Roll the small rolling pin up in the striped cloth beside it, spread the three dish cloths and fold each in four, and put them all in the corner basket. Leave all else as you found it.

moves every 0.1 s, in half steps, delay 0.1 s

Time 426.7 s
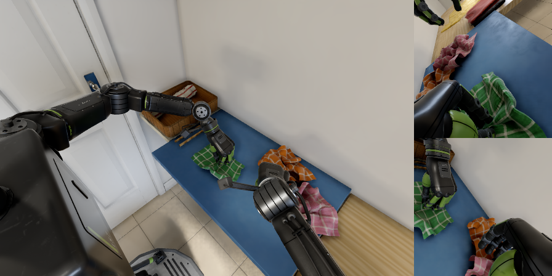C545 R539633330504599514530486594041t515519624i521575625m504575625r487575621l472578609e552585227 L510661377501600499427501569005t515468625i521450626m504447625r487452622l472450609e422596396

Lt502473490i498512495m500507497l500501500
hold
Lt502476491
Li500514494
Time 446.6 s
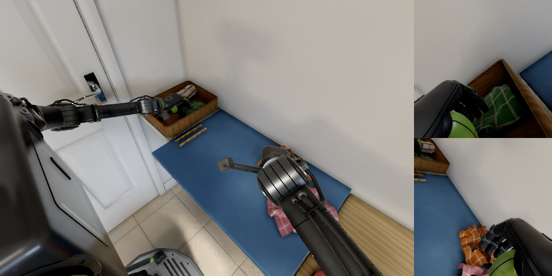C545 R538616330504599514530486594041t515519624i521575625m504575625r487575621l472578609e552568227 L468657457535587536439550438035t515478625i521428625m504429625r488429622l472426609e378603382

L499494497
hold
L499494496
L499494496
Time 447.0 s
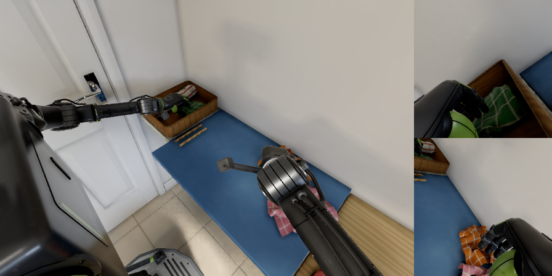C545 R538616330504599514530486594041t515519624i521575625m504575625r487575621l472578609e552568227 L467656457535587536439550439035t515478625i521428625m504429625r488428622l472426610e377603382

L499494497
hold
L499496497
L499496497
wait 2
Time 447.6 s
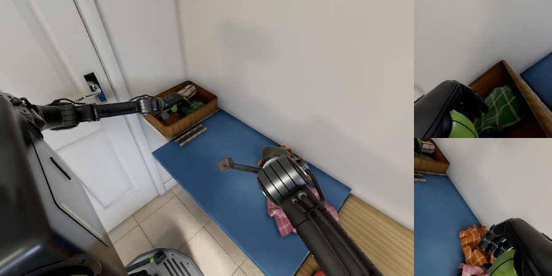C545 R538616330504599514530486594041t515519624i521575625m504575625r487575621l472578609e552568227 L467655457535587536439550438035t515478625i521428625m504429625r488428622l472426610e377603383

hold
L499482496499500502500t500503500i500496500m500496500r500496500l500496500
L497466495496500505500
L496448494493500508500
L497440495490502512500
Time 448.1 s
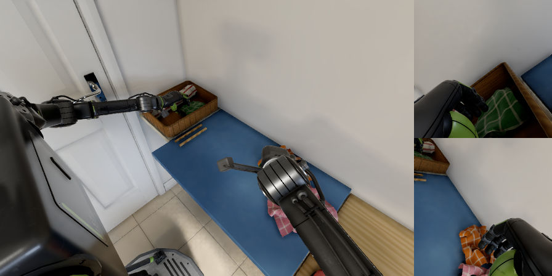C545 R538616330504599514530486594041t515519624i521575625m504575625r487575621l472578609e552568227 L467651456533588534438547438040t515481625i521425625m504425625r488425622l473423610e374596386

L502436494488504513500
L504436493485504514500
L506440494485504514500e508432528
L506446494488504513500e508448520
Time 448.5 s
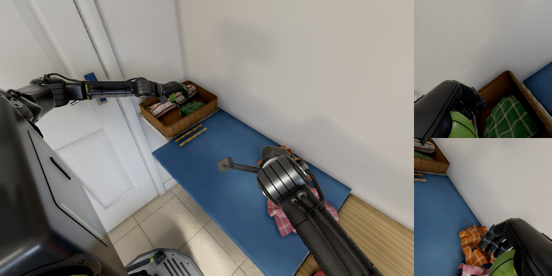C545 R538616330504599514530486594041t515519624i521575625m504575625r487575621l472578609e552568227 L468638455525594525433535435041t515481625i521425625m504425625r488424622l473423610e374580394

L506456496491504510500e510466514
L506466494493504508500
L504478495
hold
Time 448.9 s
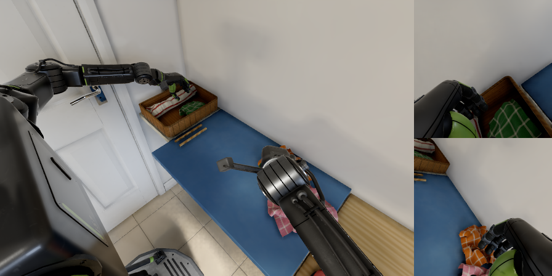C545 R538617330504599514530486594041t515519624i521575625m504575625r487575621l472578609e552568227 L468631455519596519429527435041t515481625i521425625m504425625r488424622l473423610e375575395

hold
hold
L496510499503498497500t500505500i500496500m500495500r500496500l500495500
L495522496507496492500t500512500i500489500m500489500r500489500l500489500
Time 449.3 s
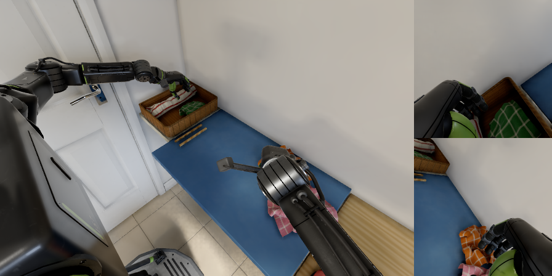C545 R538616330504599514530486594041t515519624i521575625m504575625r487575621l472578609e552568227 L469631455520596519429527435043t515482625i521424625m504424625r488423622l473421610e375575395

L494534494511494487500
L492542491515492486500
L493548489516492484500
L494548492516492484500
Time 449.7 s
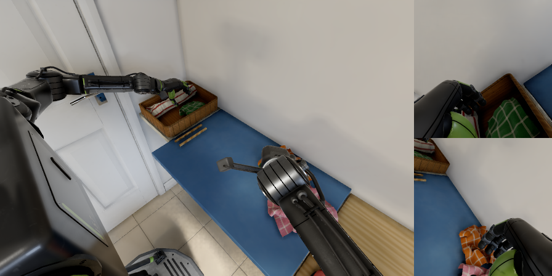C545 R538616330504599514530486594041t515519624i521575625m504575625r487575621l472578609e552568227 L467638454526592528435538434063t515492625i521414625m504414625r488413622l472411609e373580393

L496548494515492486500l500499500
L497546497512494489500
L500546500
L506542506503498499500
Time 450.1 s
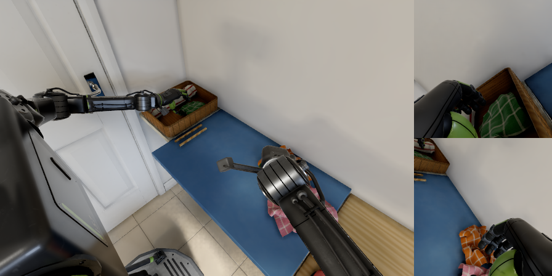C545 R538616330504599514530486594041t515519624i521575625m504575625r487575621l472578609e552568227 L467650454533587537442550435064t515493625i521414625m504414625r488413622l473412609e373597385

L515530513
L522514517
L522502517
L517498514
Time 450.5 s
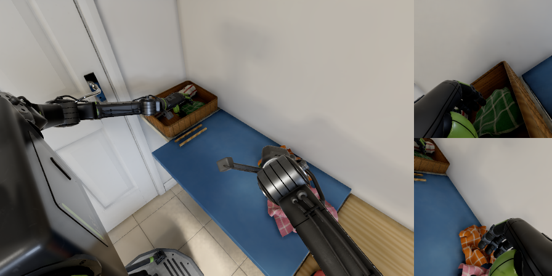C545 R538617330504599514530486594041t515519624i521575625m504575625r487575621l472578609e552568227 L471655458533587537442550435064t515493625i521414625m504414625r488413622l473412609e380601385

L508498507
hold
hold
L495496503
L493496508
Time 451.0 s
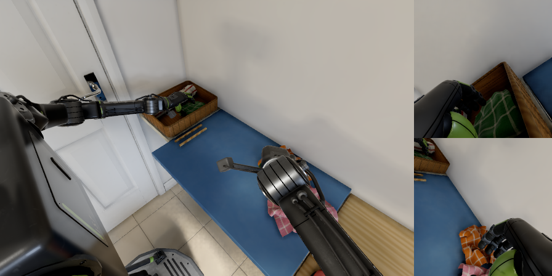C545 R538616330504599514530486594041t515519624i521575625m504575625r487575621l472578609e552568227 L472655459533587537442550435064t515493625i521414625m504414625r488413622l473412609e382601385

L489496515
L486498519
L486498519
L486498519
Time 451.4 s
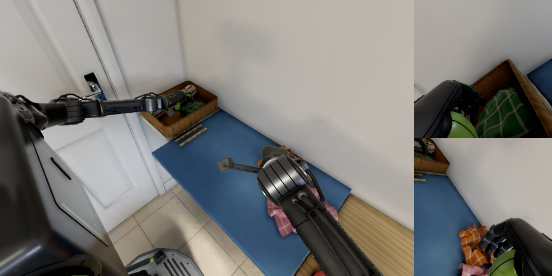C545 R538616330504599514530486594041t515519624i521575625m504575625r487575621l472578609e552568227 L470655462533587538442550435064t515493625i521414625m504414625r488413622l473412609e382600386

L484496518
L484494518
L484494516
L482492515
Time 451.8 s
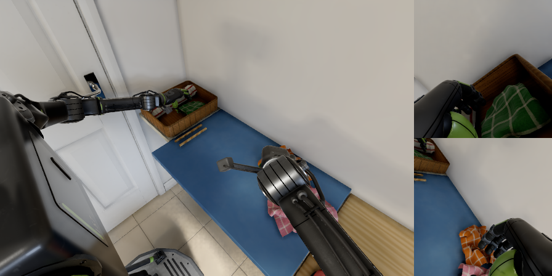C545 R538616330504599514530486594041t515519624i521575625m504575625r487575621l472578609e552568227 L466655467533587537442550435064t515493625i521414625m504414625r488413622l473412609e382598387

L482492515
L485492514
L489496509
L492496506
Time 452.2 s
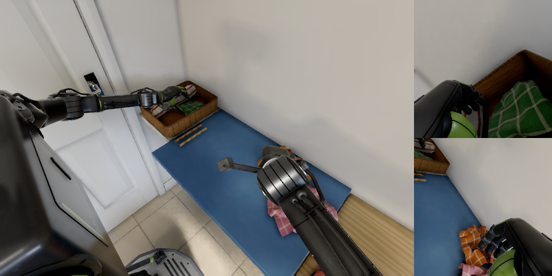C545 R538616330504599514530486594041t515519624i521575625m504575625r487575621l472578609e552568227 L463654470533587537442550435064t515493625i521414625m504414625r488413622l473412609e382597388

hold
hold
hold
hold
L488498492t500496500i500505500m500505500r500505500l500503500
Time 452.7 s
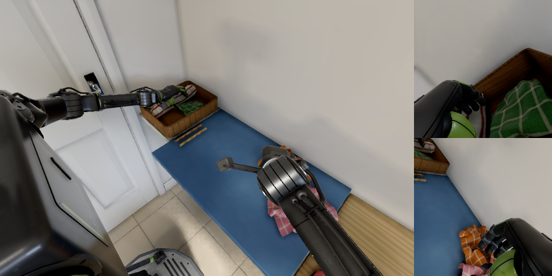C545 R538616330504599514530486594041t515519624i521575625m504575625r487575621l472578609e552568227 L462654471533587537442550435064t515493625i521414625m504414625r488413622l473412609e382596389

L478496484t500490500l500509500
L474488475i500505500m500505500r500505500
L478478470t500497500i500505500m500505500r500505500
L489468467i500501500m500501500r500506500l499501499
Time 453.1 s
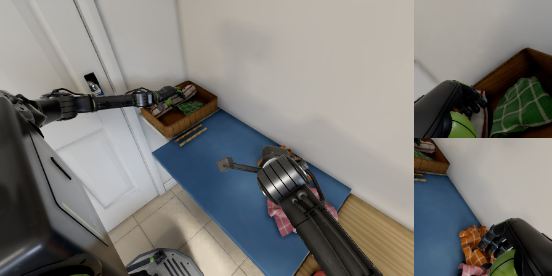C545 R538616330504599514530486594041t515519624i521575625m504575625r487575621l472578609e552568227 L458652467533587538442550435050t515484625i521420625m504420625r488419622l473421610e374595387

L502460467t500495499i500504500m500502500r500506500l499503500e471468505
L514458469497500501500t500498500i500502500m500502500r500501500l500499500
L523460474494500504500t500493499i500505500m500503500r500504500l500503500
L529460476491500508500t500501500i500501500m500501500r500499500l500498500
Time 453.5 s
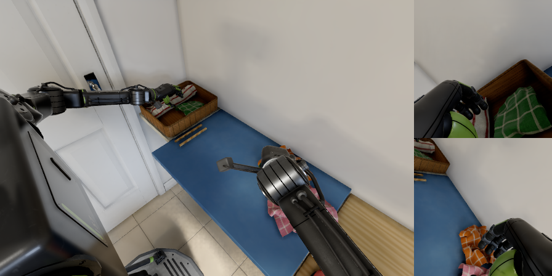C545 R538616330504599514530486594041t515519624i521575625m504575625r487575621l472578609e552568227 L460645461532587537442549435045t515482624i521423625m504422625r488424622l472422610e370590388

L529460476491500508500
L527460473493500508500
L527460473494502506500
L529460474491504508500
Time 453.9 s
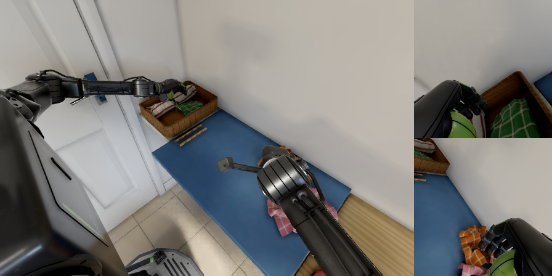C545 R538616330504599514530486594041t515519624i521575625m504575625r487575621l472578609e552568227 L467636456527591531439541432045t515483624i521424625m504423625r488423622l472420610e372581392

L530462472491508508500
L531466468493514508500
L529470467493520510500
L532470466493524510500
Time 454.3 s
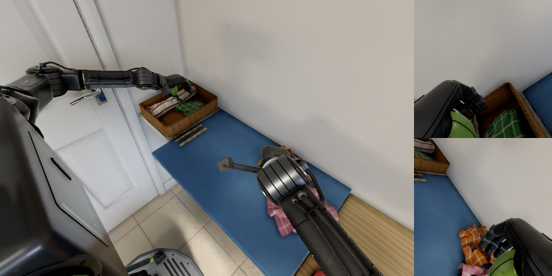C545 R538616330504599514530486594041t515519624i521575625m504575625r487575621l472578609e552568227 L473630449523595523430533436045t515483624i521424625m504423625r488423622l472420610e375576395

L532470466491524510500
L527472467491522510500
L524474472493520508500
L520480477496516507500
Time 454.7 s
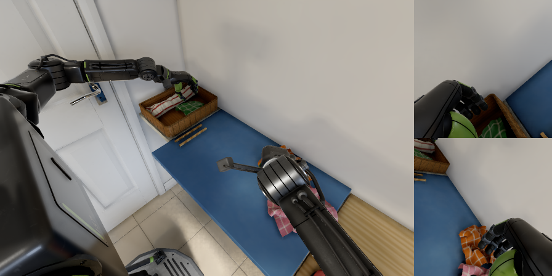C545 R538616330504599514530486594041t515519624i521575625m504575625r487575621l472578609e552568227 L479624443520597514419524447045t515483624i521424625m504423625r488423622l472420610e379572397

L514486481496512505500
L508490488
hold
hold
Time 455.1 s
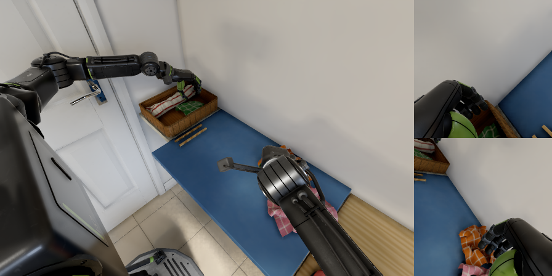C545 R538616330504599514530486594041t515519624i521575625m504575625r487575621l472578609e552568227 L481623440518598511416521451045t515483624i521424625m504423625r488423622l472420610e381571398

hold
L511498485499504502500t500497500i500502500m500501500r500501500l500502500
L525498468499510504500t500492499i500504499m500502499e521494507
L541496450498514506500t500497500i500502500m500501500e531496508
L549496440498516506500t500502500i500499500m500501500
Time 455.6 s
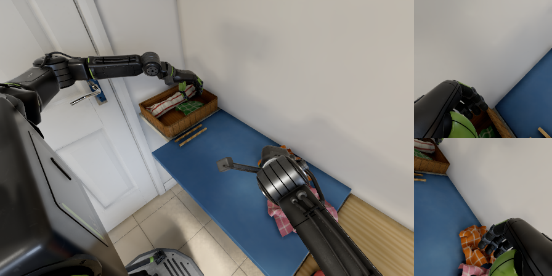C545 R538617330504599514530486594041t515519624i521575625m504575625r487575621l472578609e552568227 L485623437517598510413519454038t515478624i521426625m504424625r488424622l472422610e384571399

L554498435498518506500
L554498435498520508500i500499500
L552496435496520507500t500501500
L552496435498518506500
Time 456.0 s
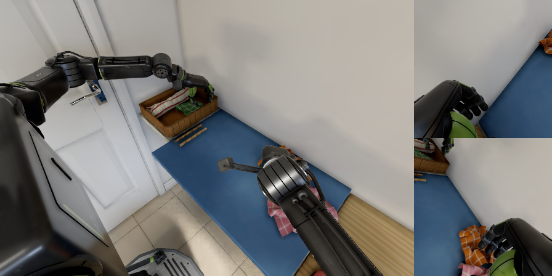C545 R538616330504599514530486594041t515519624i521575625m504575625r487575621l472578609e552568227 L495623425513599506407515465042t515482624i521425625m504425625r488424622l472422610e391572400

L552498437498518506500
L552500435498518508500
L552504437498516506500e564502497
L552510437499514504500e563502495
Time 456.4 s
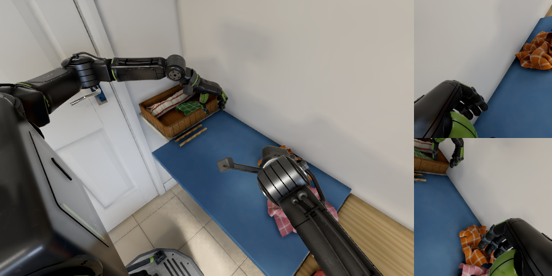C545 R538616330504599514530486594041t515519624i521575625m504575625r487575621l472578609e552568227 L508623409508600502403508479042t515482624i521425625m504425625r488424622l472422610e406574400

L552512437499514504500
L552514437500512506500
L552512437501512504500
L549514438501512504500
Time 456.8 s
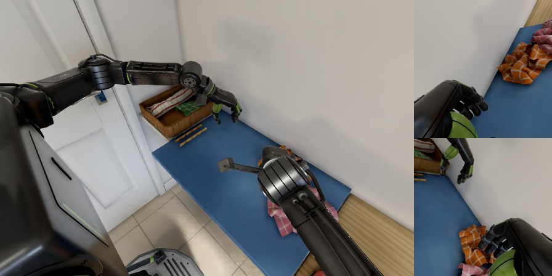C545 R538617330504599514530486594041t515519624i521575625m504575625r487575621l472578609e552568227 L518626398505600501401505488042t515482624i521425625m504425625r488424622l472422610e416575398

L546512441499512504500
L542510448499512504500
L532508460499508504500
L522506469499506502500
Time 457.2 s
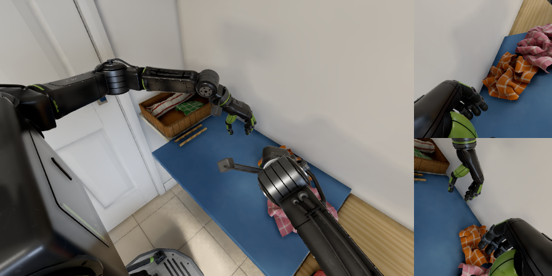C545 R538617330504599514530486594041t515519624i521575625m504575625r487575621l472578609e552568227 L529629386501600500400501497042t515482624i521425625m504425625r488424622l472422610e428577394

L512502483
hold
hold
hold
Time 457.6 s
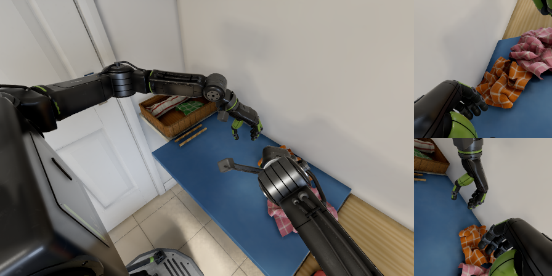C545 R538617330504599514530486594041t515519624i521575625m504575625r487575621l472578609e552568227 L532630381500600500400500499042t515482624i521425625m504425625r488424622l472422610e432578392

hold
hold
L496498501
hold
hold
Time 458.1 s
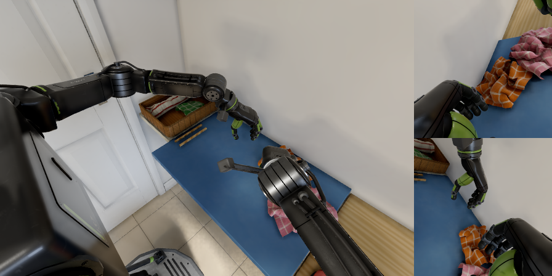C545 R539617330504599514530486594041t515519624i521575625m504575625r487575621l472578609e552568227 L532630382500600500400500499042t515482624i521425625m504425625r488424622l472422610e432578393

hold
R505504491498504499500 L500500485500500494500t500497500i500501500r500503500l500503500
R512512481496508501500 L505504472500500487500t500491499i500505500m500502500e494508500
R520520471495510503500 L509510459502498480500t500496500i500502500m500501500
R526526464495512503500 L514512450502496475500t501490498i500506499m500504499
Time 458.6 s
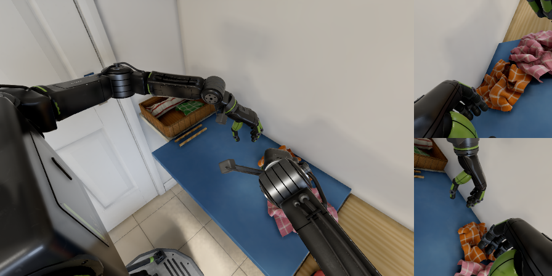C545 R540618328504599512533487594041t515519624i521575625m504575625r487575621l472578609e552568226 L533631379505600500400505499038t515479624i521426625m504425625r488426622l472424610e431579393

R529530461493514502500 L514514442500496473500t500503501i500499500m500502500
R527528462493514502500 L516512442499498470500i500499500
R527528462493514502500 L514512444499498470500
R526530464493512502500 L513516445501496471500
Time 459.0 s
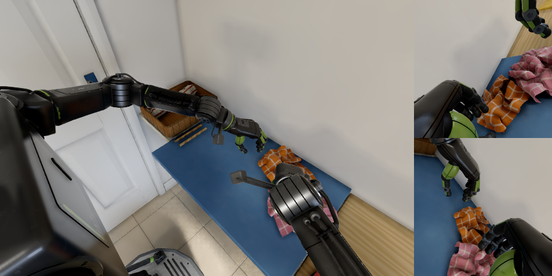C545 R547625319503600507543493590041t515519624i521575625m504575625r487575621l472578609e550569218 L538634366527596501404527497035t515477625i521428625m504428625r488427622l472425610e429591389

R523536467495510503500 L513524447503496472500
R520540469495510503500 L512532449503494472500
R519542468496510501500 L512534449503494472500
R516540469497508501500 L512534449503494472500
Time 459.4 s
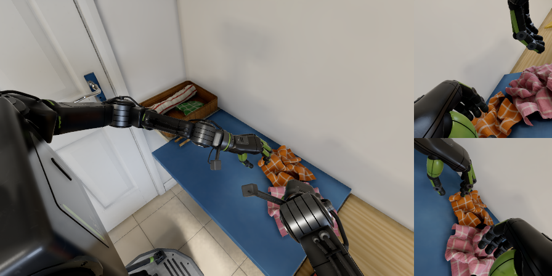C545 R552632312502600503549497587041t515519624i521575625m504575625r487575621l472578609e548571215 L541639357543590503410543494036t515479625i521428625m504428625r488427622l472425610e427604381

R515538471497506501500 L510532455502494473500
R514534475497506501500 L509528459503494478500
R511526480497506501500 L506520468502494482500e490548432
R509518486 L503516476500496485500e492534445
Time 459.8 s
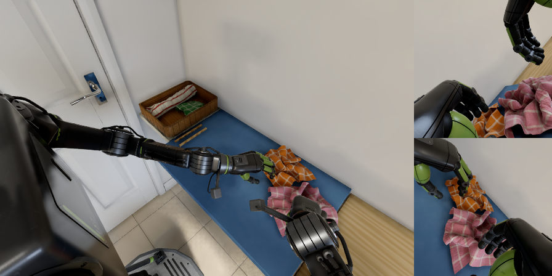C545 R556642306500600500554500584041t515519624i521575625m504575625r487575621l472578609e547573211 L545646346560580507421560491036t515479625i521428625m504428625r488427622l472425610e423623361

R502510492498502499500 L502508488501498492500e496520467
Le500508487
L497496501
hold
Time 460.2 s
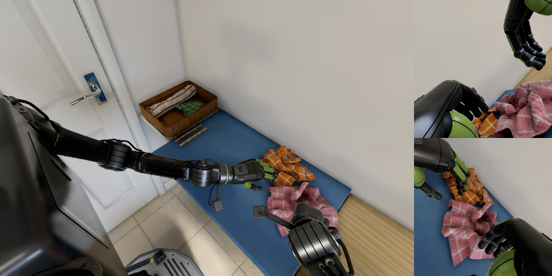C545 R557644304500600499555500583041t515519624i521575625m504575625r487575621l472578609e546573211 L546648343564577508424564490036t515479625i521428625m504428625r488427622l472425610e422625357

hold
hold
R497496501
hold
R497496501
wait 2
R498502506503498499500 L500502500500498500500
R498506512505494497500 L503508499500494500500
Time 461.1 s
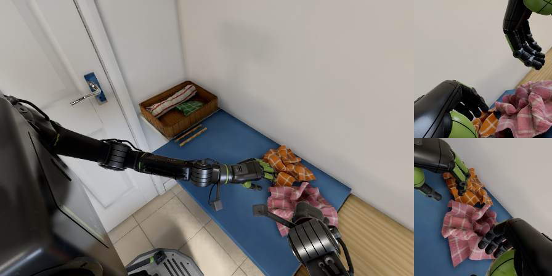C545 R557644304500600500555500583041t515519624i521575625m504575625r487575621l472578609e546573211 L546648343564577508424564490036t515479625i521428625m504428625r488427622l472425610e423625357

R500512519510492495500 L505514497499492502500
R501516523511490493500e503508511 L505518497499490502500
R501518523511488493500 L507518498501490503500
R502516526511488493500 L507518498501490503500
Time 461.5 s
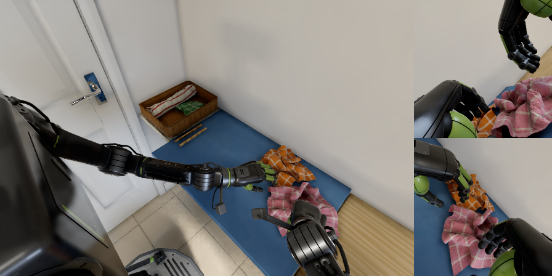C545 R558647309504600506549493587041t515519624i521575625m504575625r487575621l472578609e547575213 L547652343562578512424563485036t515479625i521428625m504428625r488427622l472425610e424628351

R503518522510490495500 L511516499499492502500
R502516520510492495500 L513514500499492502500
R500518515 L521508500
R498518508 L527504502
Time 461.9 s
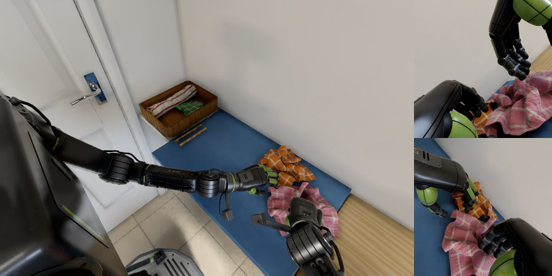C545 R559651314507599514543485589041t515519624i521575625m504575625r487575621l472578609e547579215 L550656343560579516424562481036t515479625i521428625m504428625r488427622l472425610e428628345

R498518506 L532502506
R498518506 L530502505e535486496
R497518503 L523502507e528486503
R497516503 L515500511e522488509
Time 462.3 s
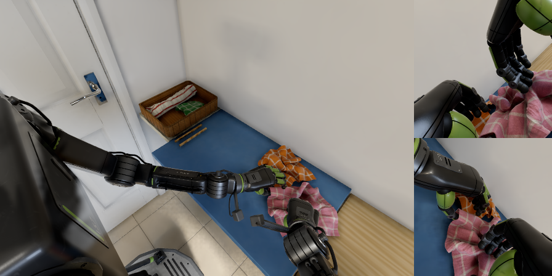C545 R559656315507599514543485589041t515519624i521575625m504575625r487575621l472578609e546582217 L557657344560579516424562481036t515479625i521428625m504428625r488427622l472425610e435626344

R497514501 L505498512e512490514
R497512501 L498498512e505492516
L495498509
hold
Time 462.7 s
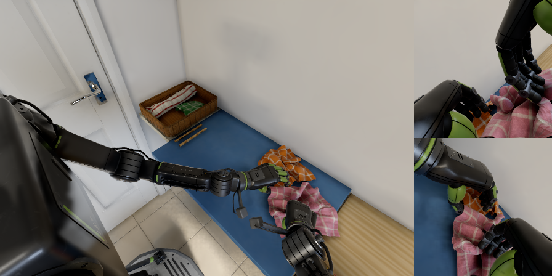C545 R559659315507599514543485589041t515519624i521575625m504575625r487575621l472578609e546583218 L559657346560579516424562481036t515479625i521428625m504428625r488427622l472425610e436624347

hold
hold
R497498497503500499500 Lt500494499i500504500m500505500r500506500l500504500
R497498497505500497500
R497498497510500495500 Lt500495500i500504500m500505500r500506500l500504500
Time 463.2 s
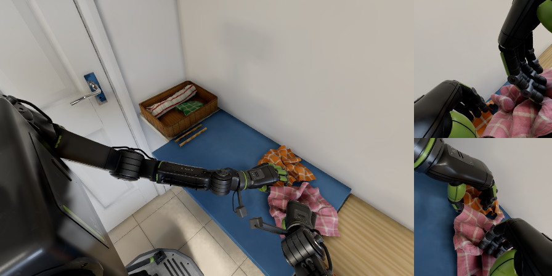C545 R559659315507599514543484589041t515519624i521575625m504575625r487575621l472578609e546583217 L558657347560579516424562481034t515478625i521428625m504429625r488428622l472426610e436624347

R494496498513500494500 Lt500497500i500504500m500505500r500506500l500505500
R495496496513500494500 Lt500497500i500504500m500505500r500506500l500505500
R495496496512500495500 Lt500496500i500504500m500505500r500506500l500505500
R495498496512500495500 Li500504500m500505500r500506500l500506500
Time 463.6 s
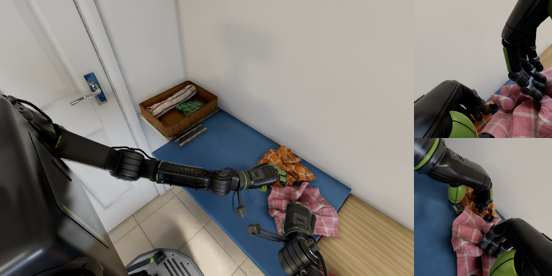C545 R559659315511597523542474587041t515519624i521575625m504575625r487575621l472578609e543587213 L558657347560579516424562481021t515471624i521434625m504437625r488438622l472433610e436624347

R495496496513500494500 Lt500497500i500504500m500505500r500506500l500506500
R495496496513500494500 Lt500496500i500504500m500505500r500506500l500506500
R497498497513500494500 Lt500496500i500504500m500505500r500506499l500506500
R497500497510500495500 Lt500496500i500504500m500505500r500506499l500506500
